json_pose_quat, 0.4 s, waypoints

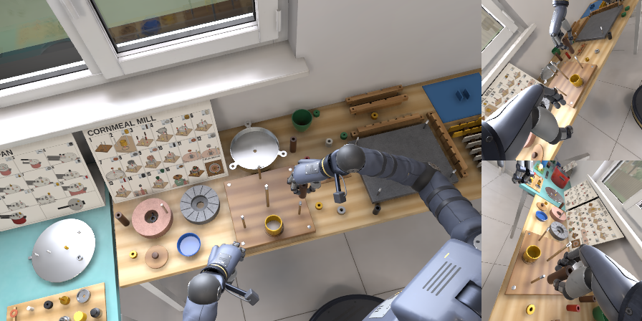R 506 -38 185, 2 2 -100, 67 74 3, 15, tips 15 31 124, 24 60 125, 5 62 125, -10 42 56, -22 41 51. L 420 260 212, 0 0 -100, -64 77 0, 45, tips 15 -17 124, 24 -76 125, 6 -77 125, -10 -40 66, -21 -39 60. Base. Camera 134 310 1307, 44 -19 -88, -55 -83 -9
{"right": {"position": [0.506, -0.038, 0.185], "rotation": [0.007, 0.361, 0.932, 0.012], "gripper": 0.015, "thumb": [0.015, 0.031, 0.124], "index": [0.024, 0.060, 0.125], "middle": [0.005, 0.062, 0.125], "ring": [-0.010, 0.042, 0.056], "little": [-0.022, 0.041, 0.051]}, "left": {"position": [0.420, 0.260, 0.212], "rotation": [0.001, 0.338, -0.941, -0.001], "gripper": 0.045, "thumb": [0.015, -0.017, 0.124], "index": [0.024, -0.076, 0.125], "middle": [0.006, -0.077, 0.125], "ring": [-0.010, -0.040, 0.066], "little": [-0.021, -0.039, 0.060]}, "base": [0.000, 0.000, 0.000]}

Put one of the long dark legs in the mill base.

{"right": {"position": [0.498, -0.025, 0.182], "rotation": [0.006, 0.346, 0.938, 0.015], "gripper": 0.000, "thumb": [0.017, 0.050, 0.117], "index": [0.022, 0.051, 0.122], "middle": [0.006, 0.053, 0.121]}, "left": {"ring": [-0.010, -0.040, 0.065]}}
